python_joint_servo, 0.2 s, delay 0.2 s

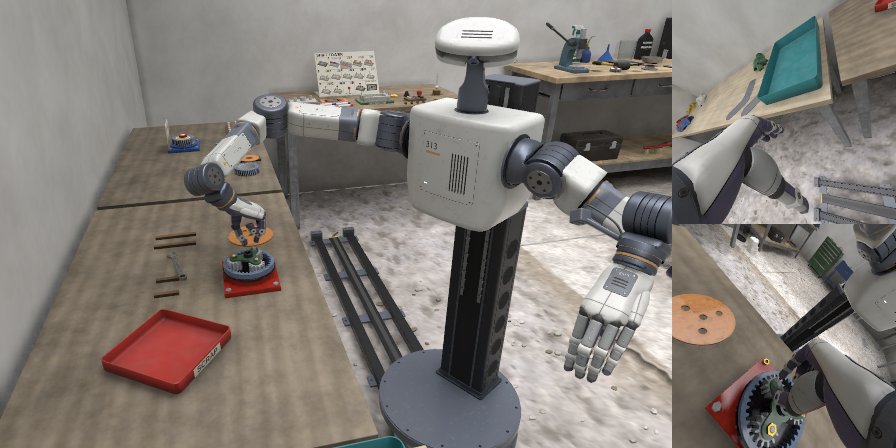R joints 101 52 -115 80 -57 105 38, 475 -356 93, 0 0 -100, -98 22 0, 7, tips 15 31 124, 16 63 125, 6 43 74, -10 40 66, -22 39 59. L joints -16 65 46 122 72 -89 12, 409 473 188, 0 0 -100, -100 0 0, 96, tips 15 12 123, 21 -106 124, 4 -106 125, -13 -107 122, -28 -104 102. Torso joints 611. Base. Camera 1121 652 705, -62 -65 -44, -72 69 -1
right.servo_j([1.769, 0.901, -2.014, 1.399, -1.001, 1.828, 0.666])
right.gripper.move(0.007)
right.move_thumb(0.015, 0.031, 0.124)
right.move_index(0.016, 0.063, 0.125)
right.move_middle(0.006, 0.043, 0.074)
right.move_ring(-0.010, 0.040, 0.066)
right.move_little(-0.022, 0.039, 0.059)
left.servo_j([-0.287, 1.129, 0.802, 2.128, 1.260, -1.560, 0.218])
left.gripper.move(0.096)
left.move_thumb(0.015, 0.012, 0.123)
left.move_index(0.021, -0.106, 0.124)
left.move_middle(0.004, -0.106, 0.125)
left.move_ring(-0.013, -0.107, 0.122)
left.move_little(-0.028, -0.104, 0.102)
torso.move(0.611)
base.move(0.000, 0.000, 0.000)

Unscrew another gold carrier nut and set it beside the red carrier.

right.servo_j([1.760, 1.049, -1.981, 1.375, -0.793, 1.490, 1.301])
right.move_ring(-0.010, 0.040, 0.065)
left.servo_j([-0.287, 1.128, 0.804, 2.128, 1.260, -1.561, 0.217])
